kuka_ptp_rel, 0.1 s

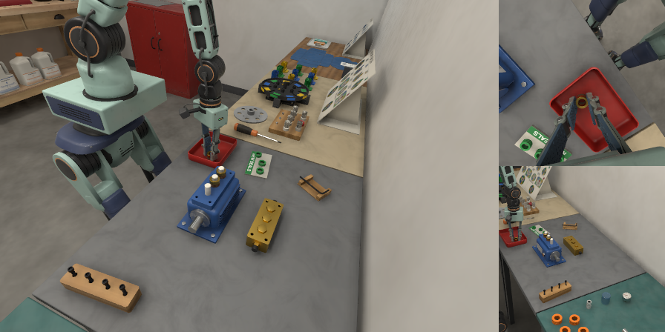R joints -15 29 -2 140 6 12 -60, 328 72 28, 0 0 -100, -92 38 0, 23. Torso joints 390. Base. Camera 651 -516 541, -22 73 -64, 92 37 10

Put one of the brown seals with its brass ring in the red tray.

PTP_REL {A1 0.02, A2 -0.23, A3 0.01, A4 0.08, A5 -0.03, A6 0.10, A7 -0.01}
GRIP(35.6)
